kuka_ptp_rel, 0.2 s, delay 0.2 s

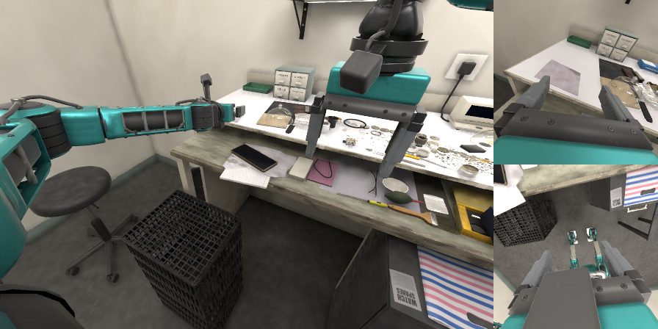R joints 113 9 -89 85 -67 96 -102, 409 28 1049, 0 0 -100, 0 -100 0, 94. L joints 80 62 -90 90 9 -42 -91, 667 411 966, 93 23 -27, 25 -97 4, 94. Torso joints 129. Camera 117 41 1218, 71 38 -59, 48 -88 0

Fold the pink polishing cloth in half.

L: PTP_REL {A1 0.29, A2 -0.04, A3 -0.27, A4 -0.16, A5 0.43, A6 0.45, A7 -0.94}
